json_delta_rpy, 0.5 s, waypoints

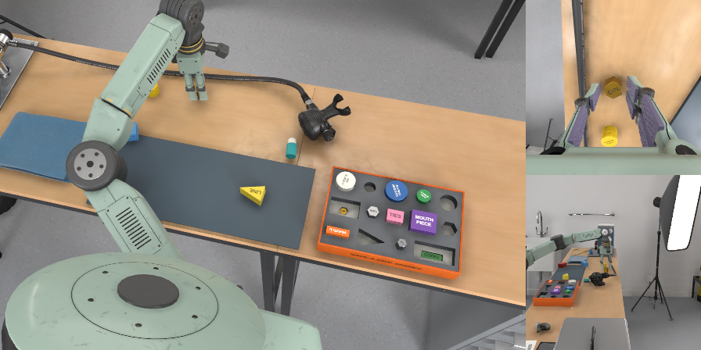R 786 194 38, 0 0 -100, -98 -19 0, 43. Camera 88 -147 1000, 45 12 -89, 22 -98 -2

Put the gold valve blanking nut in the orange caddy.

{"arm": {"position": {"x": 0.0, "y": 0.0, "z": -1.0}, "grip": 0.16}}
